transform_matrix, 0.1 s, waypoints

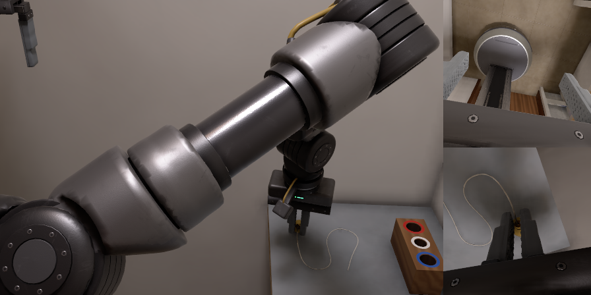R 479 -534 880, 18 -4 -98, 23 97 0, 10. L 456 -31 1212, 0 0 -100, 0 -100 0, 110. Camera -248 -421 1483, 86 4 -51, 5 -100 1
right matrix: -0.957 0.226 0.179 0.479 0.222 0.974 -0.044 -0.534 -0.185 -0.003 -0.983 0.880; gripper: 0.010
left matrix: 1.000 0.001 -0.001 0.456 0.001 -1.000 0.001 -0.031 -0.001 -0.001 -1.000 1.212; gripper: 0.110

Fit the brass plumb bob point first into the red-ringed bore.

right matrix: -0.993 0.116 -0.034 0.469 0.116 0.993 -0.001 -0.541 0.034 -0.005 -0.999 0.936; gripper: 0.000
left matrix: 1.000 0.001 -0.001 0.456 0.001 -1.000 0.000 -0.030 -0.001 0.000 -1.000 1.212
